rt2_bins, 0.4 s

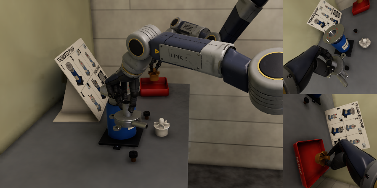R 516 -490 118, 23 -25 -94, 73 68 0, 6, tips 15 30 124, 16 58 126, 7 45 63, -10 42 56, -22 41 51. L 551 144 193, 0 0 -100, -67 74 0, 19, tips 15 -28 124, 23 -63 125, 6 -63 125, -10 -43 55, -22 -42 50. Base. Camera 420 915 538, 11 -92 -37, -99 -10 -2

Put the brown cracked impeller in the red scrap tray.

0 128 129 104 128 128 128 255 128 128 128 128 128 128 128 128 128 128 128 128 128 128 128 128 128 128 128 128 128 243 128 128 128 128 128 128 128 128 128 128 128 128 128 128 128 128 128 128
